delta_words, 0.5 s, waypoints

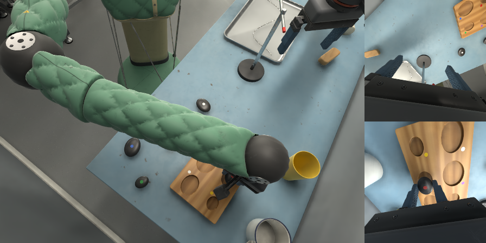R 167 580 89, 0 100 0, -79 0 61, 36. L 326 388 382, 0 100 0, -98 0 -18, 110. Camera 637, 4 92 40, 100 -5 0

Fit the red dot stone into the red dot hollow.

R down 25 tipaway 0 close 10 L right 0 tipaway 0
